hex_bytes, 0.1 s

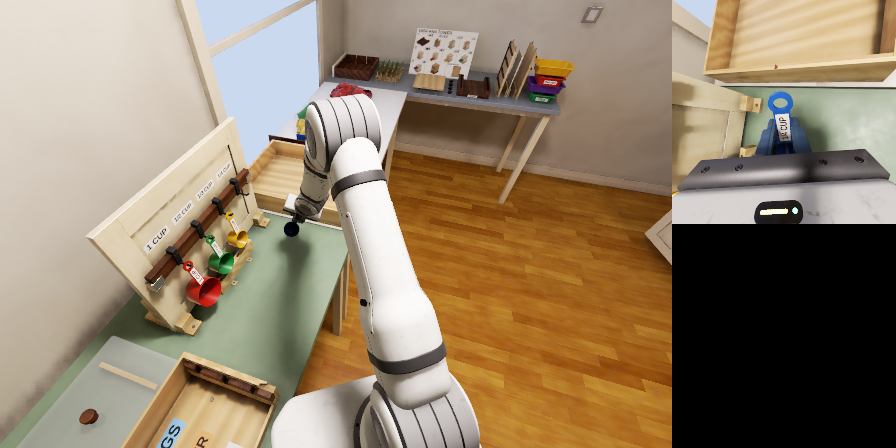R -131 698 716, -31 79 53, 91 40 -6, 19. Base. Camera 838, 0 72 69, 100 0 0

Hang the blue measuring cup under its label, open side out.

81E75B7EE8D67FB603E17800800800
